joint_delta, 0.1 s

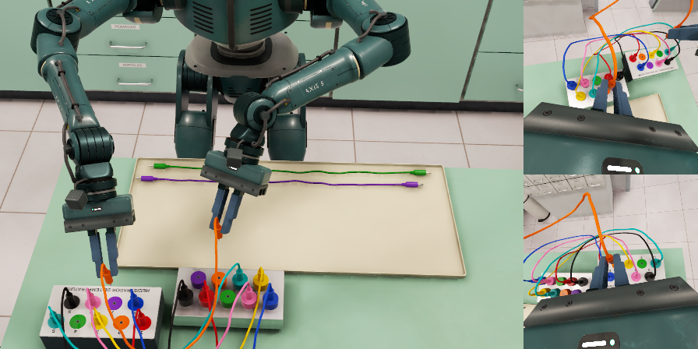R joints 103 20 -113 52 95 -44 24, 749 -165 197, 65 14 -75, 19 -98 -1, 12. L joints 105 19 -104 77 79 -51 43, 653 19 208, 61 -26 -75, -40 -92 0, 12. Torso joints 341. Base. Camera 1361 128 1114, -68 -3 -74, -5 100 0

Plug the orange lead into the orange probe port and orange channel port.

R500500500500500500500488 L500500500500500500500488 B500500500
